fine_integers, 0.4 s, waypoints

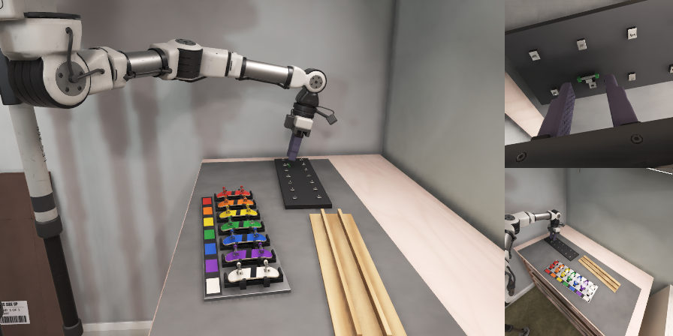R 771 307 57, -25 3 -97, -12 -99 0, 34. Base. Camera 500 -749 375, 13 94 -31, 99 -15 -2
77091,30672,5670,-30970,1887,4018,3447,0,0,0

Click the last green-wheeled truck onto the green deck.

76646,30772,3803,-30969,1883,4015,3447,-8,-22,-1
